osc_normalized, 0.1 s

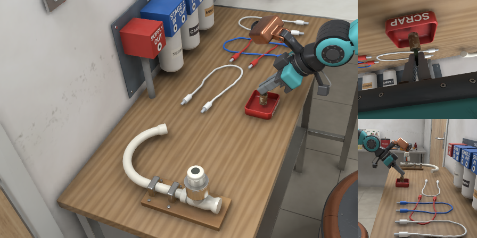R 493 114 73, 68 17 -71, -24 97 0, 6. Camera 104 885 755, 50 -55 -67, -80 -59 -11

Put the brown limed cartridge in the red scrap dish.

[-0.002, 0.003, -0.021, 0.000, 0.000, 0.000, 1.00]
